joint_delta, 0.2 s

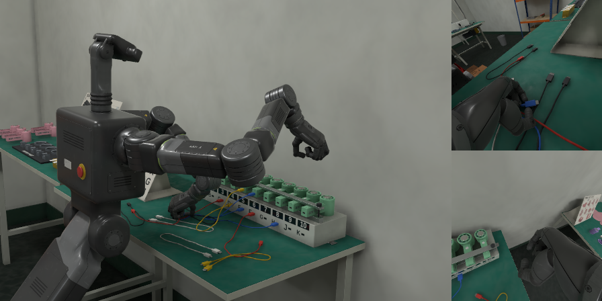R joints 102 76 -76 106 -109 92 -99, 471 -427 321, 14 26 -96, 65 -75 -11, 11, tips 17 29 106, 18 66 107, 6 43 74, -10 41 66, -22 39 60. L joints 89 2 -125 85 -80 97 49, 374 111 -3, 26 31 -92, 77 -64 0, 7, tips 18 -29 106, 18 -59 108, 7 -43 75, -10 -40 66, -21 -39 60. Torso joints 295. Base. Camera -779 -1593 776, 60 76 -25, 78 -62 1

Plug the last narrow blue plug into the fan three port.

R500500500500500500500501t500500500i500500500m500500500r500500500l500500500 L498499498497500500498499t500499500i500501500m500500500r500501500l500500500 B500500500
